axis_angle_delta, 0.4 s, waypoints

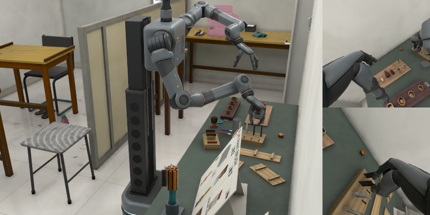R 567 -156 92, -7 -41 -91, 98 -17 0, 7, tips 16 30 124, 25 62 125, 6 44 75, -13 40 67. L 472 192 284, -3 -16 -99, -98 18 0, 96, tips 17 13 122, 29 -106 123, 6 -107 125, -18 -107 121. Base. Camera 583 -1856 885, -27 88 -39, 96 29 -1

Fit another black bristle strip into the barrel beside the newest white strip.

right position: 0.0 0.0 -1.0; rotation: 0.58 -0.81 0.12 0.1; gripper: 0.6; thumb: 0.0 0.0 0.0; index: 0.0 0.0 0.0; middle: 0.0 0.0 0.0; ring: 0.0 0.0 0.0
left position: 0.0 0.0 0.0
base: 0.0 0.0 0.0
